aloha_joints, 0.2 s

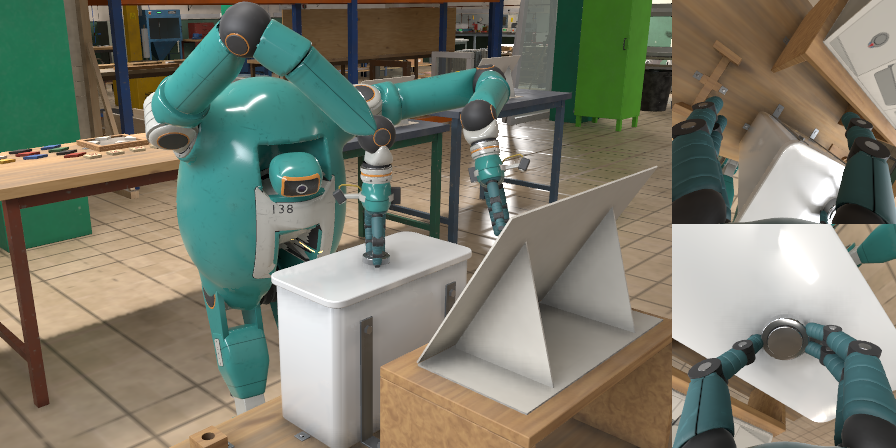R joints 137 23 -122 101 -47 46 105, 378 38 321, 0 0 -100, -84 54 0, 44, tips 0 -31 145, 12 31 146, -12 30 146. L joints 72 92 -62 127 -103 65 13, 448 303 347, 42 -7 -91, 63 -69 34, 126, tips 0 75 145, 12 -74 147, -12 -74 147. Torso joints 479. Base. Camera 1429 -711 774, -81 51 -29, 53 85 -2
[1.256, 1.607, -1.086, 2.218, -1.795, 1.126, 0.235, 1.00, 0.000, 0.075, 0.145, 0.012, -0.074, 0.147, -0.012, -0.074, 0.147, 2.394, 0.409, -2.123, 1.754, -0.812, 0.805, 1.838, 0.35, 0.000, -0.031, 0.145, 0.012, 0.031, 0.146, -0.012, 0.030, 0.146, 0.479, 0.000, 0.000, 0.000]

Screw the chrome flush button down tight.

[1.256, 1.608, -1.086, 2.218, -1.795, 1.125, 0.234, 1.00, 0.000, 0.075, 0.145, 0.012, -0.074, 0.147, -0.012, -0.074, 0.147, 2.459, 0.367, -2.199, 1.754, -0.686, 0.750, 2.187, 0.23, 0.000, -0.011, 0.140, 0.012, 0.015, 0.143, -0.012, 0.015, 0.143, 0.480, 0.000, 0.000, 0.000]
